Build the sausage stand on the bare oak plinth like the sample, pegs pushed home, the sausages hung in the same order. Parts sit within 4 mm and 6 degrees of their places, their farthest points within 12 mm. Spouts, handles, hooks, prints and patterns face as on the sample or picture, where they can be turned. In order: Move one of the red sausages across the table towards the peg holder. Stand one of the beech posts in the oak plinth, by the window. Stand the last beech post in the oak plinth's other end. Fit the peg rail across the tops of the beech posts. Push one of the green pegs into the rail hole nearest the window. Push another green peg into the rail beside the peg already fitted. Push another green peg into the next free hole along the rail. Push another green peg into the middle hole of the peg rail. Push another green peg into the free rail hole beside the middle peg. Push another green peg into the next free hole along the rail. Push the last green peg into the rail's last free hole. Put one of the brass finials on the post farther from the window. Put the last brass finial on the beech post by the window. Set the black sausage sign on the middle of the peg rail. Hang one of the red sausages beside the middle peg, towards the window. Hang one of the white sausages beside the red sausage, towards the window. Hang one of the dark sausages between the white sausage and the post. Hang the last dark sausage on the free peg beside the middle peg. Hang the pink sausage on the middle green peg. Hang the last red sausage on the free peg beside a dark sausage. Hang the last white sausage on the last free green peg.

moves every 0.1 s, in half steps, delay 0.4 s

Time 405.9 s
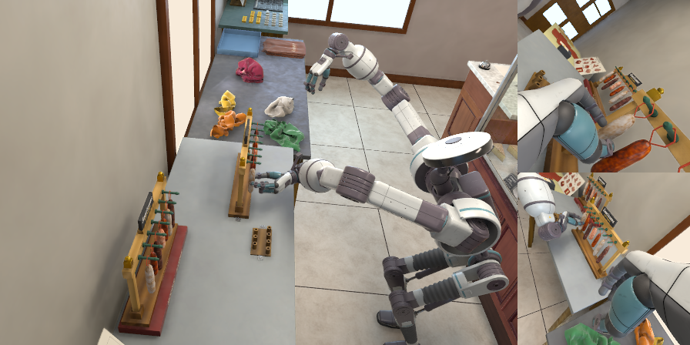C539 R593748735500600500419500441037t522529653i530587655m506586654e703759744 L519793600400499505505500600013t522466653i524419655m509446593e606741538

L500498500m500500496
L500494500t501491498m500500496
L498492499500502500500t501491498i502510498m500500496
L498494499500504500500m500500496
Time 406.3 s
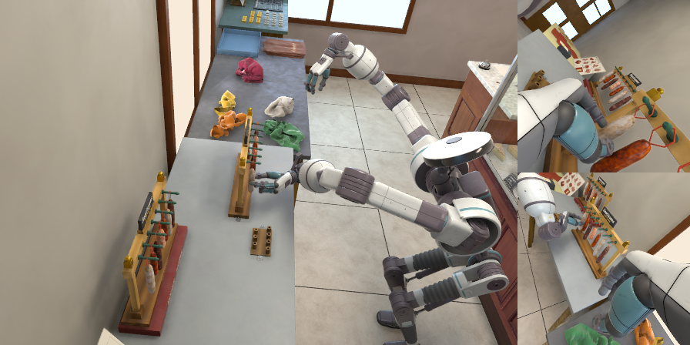C539 R593748735500600500419500441037t522529653i530587655m506586654e703758744 L519793601400499505505500600011t521465653i523422655m509446592e606741538

L496496498500504500500m500500496
L498500499500504500500
L498504499i501509497m500500496
L500506500500502500500
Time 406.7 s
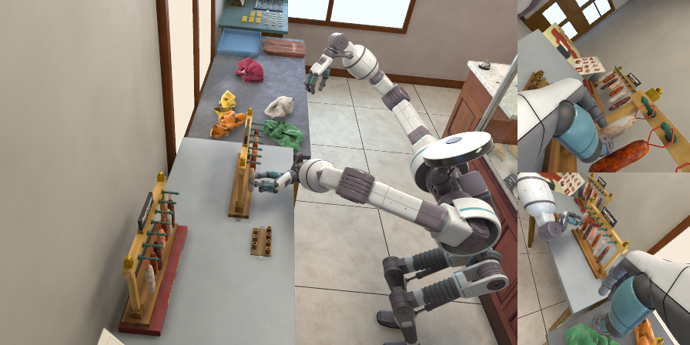C539 R593748735500600500419500441037t522529653i530587655m506586654e703758744 L518792601400499506506500600009t521464653i523422654m509446586e606740538

hold
Lm500499498
L500500500
hold
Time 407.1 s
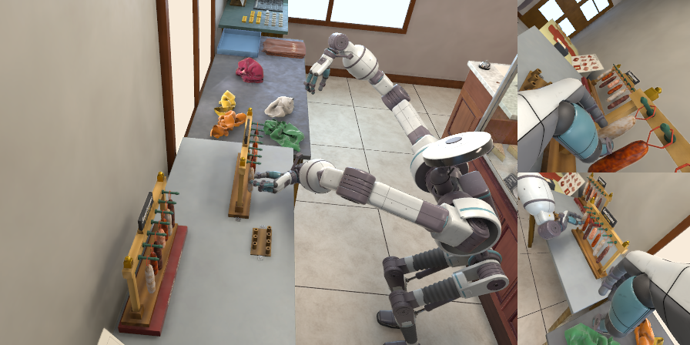C539 R593748735500600500419500441037t522529653i530587655m506586654e703758744 L518792600400499508508500600009t521464653i524423655m509446582e606740536

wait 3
L503500499
L504502497t501493498i501507498
Lt500498500i500502500
L501502498t500501500i500499500
hold
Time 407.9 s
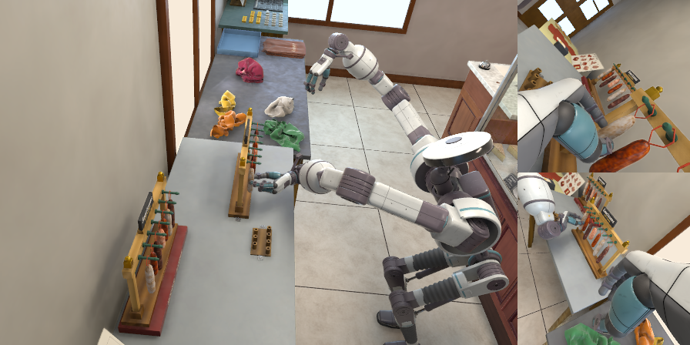C539 R593748735500600500419500441037t522529653i530587655m506586654e703758744 L518793600400499509509500600009t522464653i524423655m509445579e606740536

Lt500501500
L499500497t500501500i500499500
L501500498t500503500i500497500
L507500499t500505500i499493500m500501504
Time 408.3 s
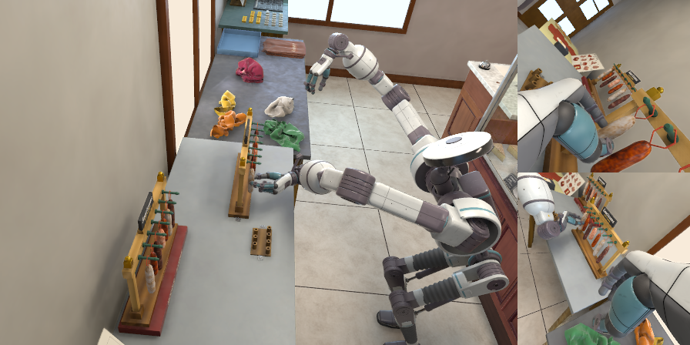C539 R593748735500600500419500441037t522529653i530587655m506586654e703758744 L518793600400499509509500600011t522465653i524422655m509445579e606740536

L515500500t500504500i499494500m500501508
L528498497t500501500m500502509
L541498497m500500508
L553494496t500503500i499496500m500500503
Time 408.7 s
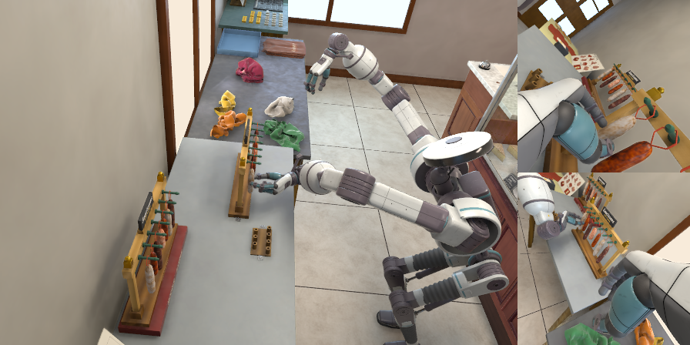C539 R593748735500600500419500441037t522529653i530587655m506586654e703758744 L518793600400499509509500600013t522466653i524421655m509445579e606740535

L559488497t500507500i499493500m500500503
L563478497t500511500i499490500m500500503
L568470496t500512500i499489500
L568464496t500512500i500489500e516462494
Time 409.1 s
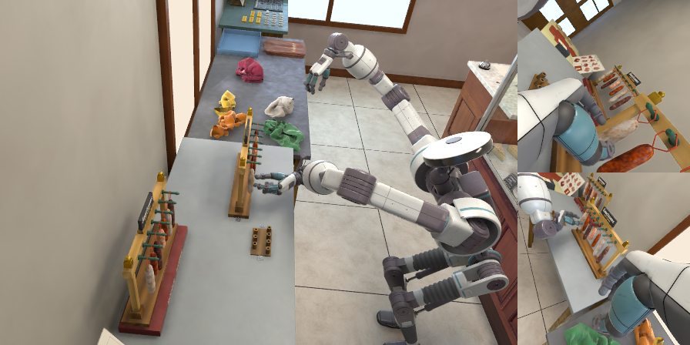C539 R593748735500600500419500441037t522529653i530587655m506586654e703758744 L524793599400499509509500600019t521470653i523414655m509447588e606739534

L562466496t500512500i500489500e522450504
L547474500t500509500i500491500e524450511
L529482500e517466510
L513494500e508484506
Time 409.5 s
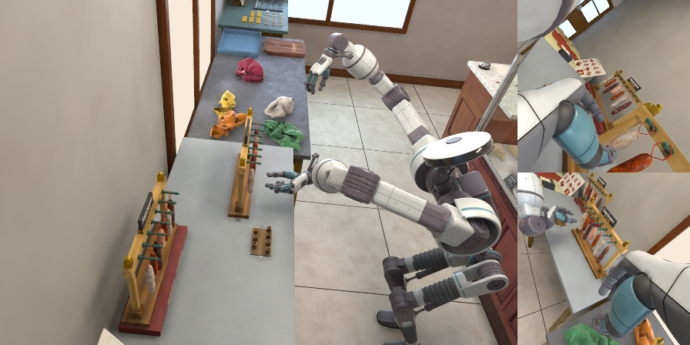C539 R593748735500600500419500441037t522529653i530587655m506586654e703758744 L537789599400499509509500600034t521480653i521404655m509446592e608734531

hold
hold
hold
hold
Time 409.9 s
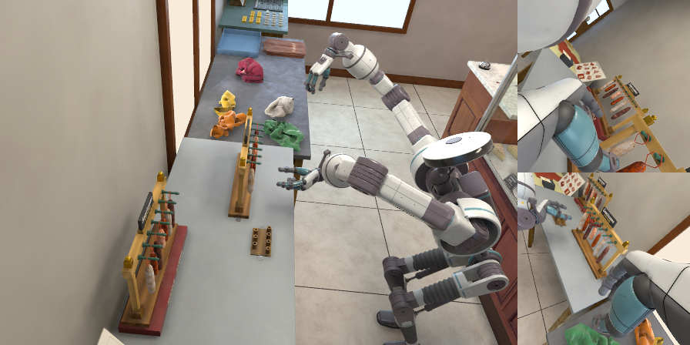C539 R594748735500600500419500441037t522529653i530587655m506586654e703759744 L548783598400499509509500600052t521491653i521392655m509446592e612725533

hold
hold
hold
hold
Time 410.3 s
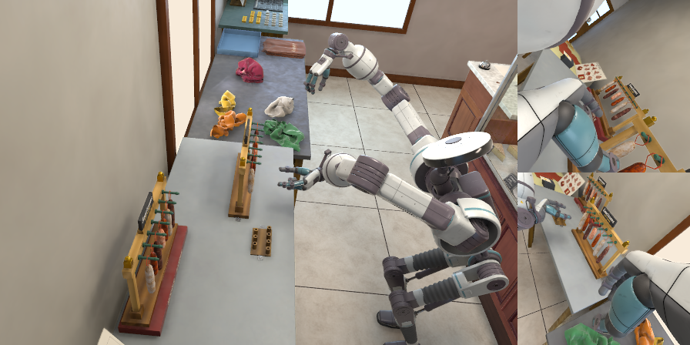C539 R593748735500600500419500441037t522529653i530587655m506586654e703758744 L548783598400499509509500600052t521492653i521392655m509446592e612724533

hold
hold
hold
hold
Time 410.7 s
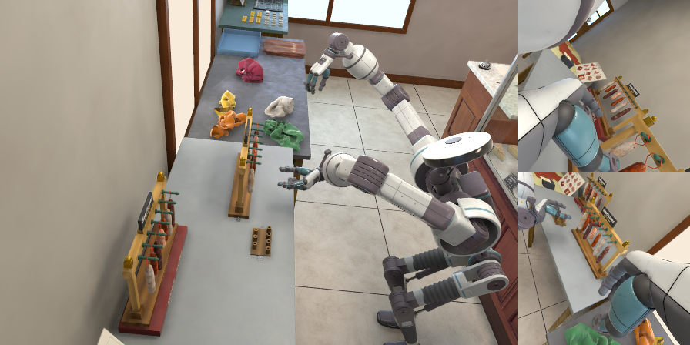C539 R593748735500600500419500441037t522529653i530587655m506586654e703758744 L548783598400499509509500600052t521492653i521392655m509446592e612724533

hold
hold
hold
hold
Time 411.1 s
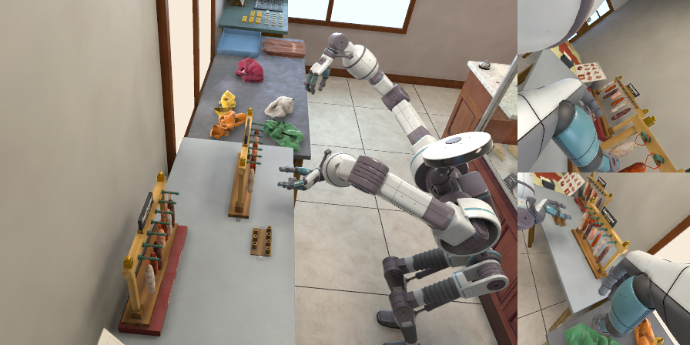C539 R593748735500600500419500441037t522529653i530587655m506586654e703758744 L548783598400499509509500600052t521492653i521392655m509446592e612724533

done
